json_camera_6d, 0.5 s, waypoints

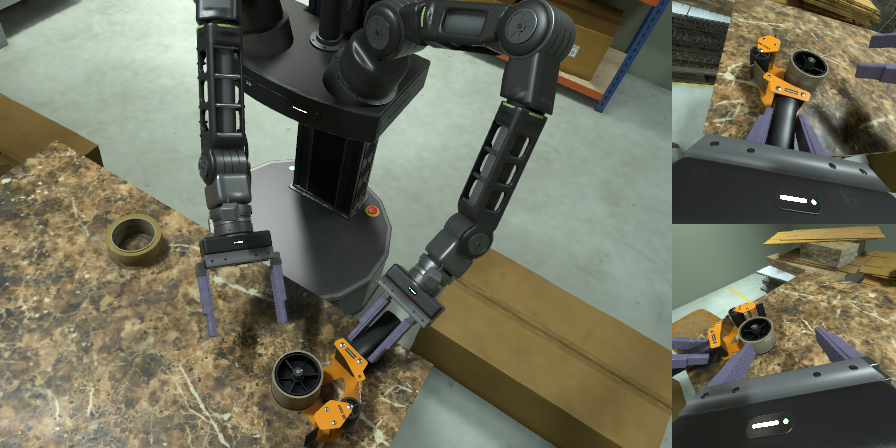R -143 160 928, 17 98 -11, -92 12 -38, 104. L 51 212 1001, -66 74 11, -68 -66 34, 40. Camera 930, 12 -63 -77
{"right": {"position": [-0.143, 0.160, 0.928], "rotation": [0.359, -0.163, -0.919, -0.918, 0.117, -0.380], "gripper": 0.104}, "left": {"position": [0.051, 0.212, 1.001], "rotation": [-0.323, -0.147, -0.935, -0.676, -0.656, 0.337], "gripper": 0.040}}

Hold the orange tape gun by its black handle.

{"right": {"position": [-0.143, 0.160, 0.928], "rotation": [0.359, -0.163, -0.919, -0.918, 0.116, -0.380], "gripper": 0.104}, "left": {"position": [0.035, 0.205, 1.004], "rotation": [-0.322, -0.148, -0.935, -0.675, -0.657, 0.336], "gripper": 0.000}}
